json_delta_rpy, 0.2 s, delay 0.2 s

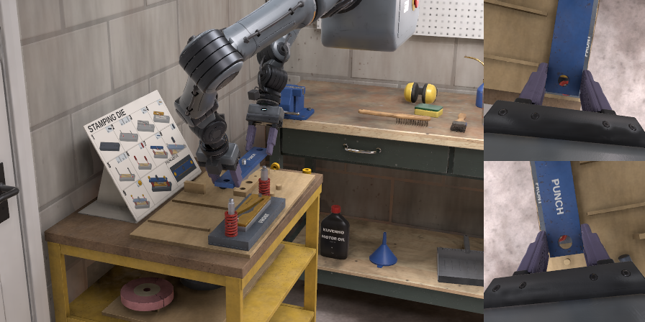R 311 -66 1022, -1 53 -85, 100 3 1, 50. L 302 178 1021, 2 -55 -84, -100 -3 0, 50. Base. Camera -415 1792 1710, 36 -87 -34, -92 -38 -1

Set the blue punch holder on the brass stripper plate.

{"right": {"position": {"x": -2.8, "y": 2.8, "z": -5.6}, "grip": 0.42}, "left": {"position": {"x": -4.2, "y": 3.3, "z": -5.6}, "grip": 0.42}}
